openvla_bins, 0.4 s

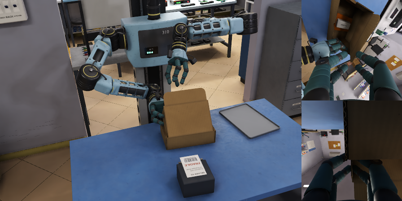R 52 75 1126, 19 50 -84, 98 -15 14, 0, tips 19 -7 130, 19 6 130, -19 7 130, -19 -7 130. L 102 -79 1138, -11 95 -29, 44 -21 -87, 18, tips 19 17 131, 19 -17 131, -19 -17 131, -19 17 131. Base. Camera 1461, -7 -86 -50

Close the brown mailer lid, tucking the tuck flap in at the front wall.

128 128 128 128 128 128 0 128 128 128 128 128 128 128 128 128 128 128 128 136 154 88 136 169 74 41 128 128 128 128 128 128 128 128 128 128 128 128 128 128 128
